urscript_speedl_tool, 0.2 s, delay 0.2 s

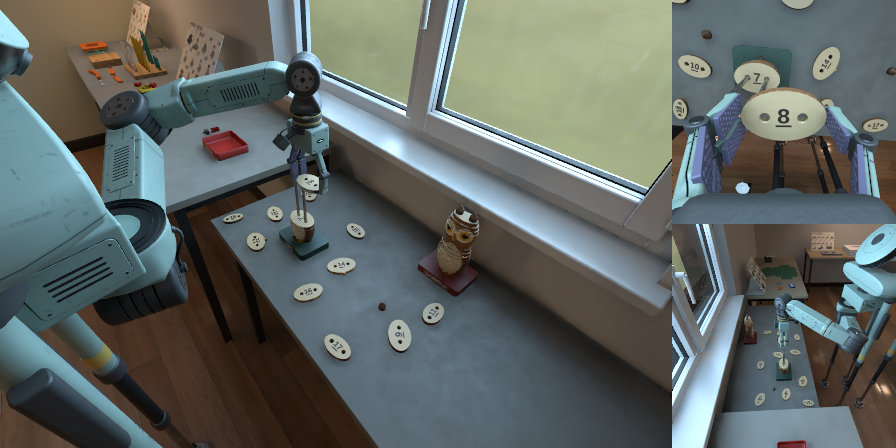R -58 454 679, 1 100 -1, 68 -1 -74, 81. Base. Camera 697, 1 66 75, 100 -1 0

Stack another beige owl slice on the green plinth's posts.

speedl(in_tool([-0.004, -0.041, 0.014, 0.00, 0.00, 0.02]), a=5)
rq_move(99)
set_base([0.000, 0.000, 0.00])
